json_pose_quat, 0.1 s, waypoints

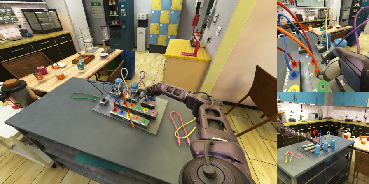R 575 -372 98, 16 66 -73, 97 -25 -1, 16, tips 13 19 104, 13 60 106, 5 37 62, -9 34 55, -18 32 50. Base. Head -37 38. Camera 121 -55 594, 63 -47 -62, -60 -80 0
{"arm": {"position": [0.575, -0.372, 0.098], "rotation": [0.228, -0.737, -0.569, -0.286], "gripper": 0.016, "thumb": [0.013, 0.019, 0.104], "index": [0.013, 0.060, 0.106], "middle": [0.005, 0.037, 0.062], "ring": [-0.009, 0.034, 0.055], "little": [-0.018, 0.032, 0.050]}, "base": [0.000, 0.000, 0.000], "head": [-0.642, 0.663]}

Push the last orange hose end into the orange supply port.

{"arm": {"position": [0.503, -0.374, 0.139], "rotation": [0.240, -0.702, -0.646, -0.182], "index": [0.013, 0.059, 0.106]}, "head": [-0.644, 0.663]}
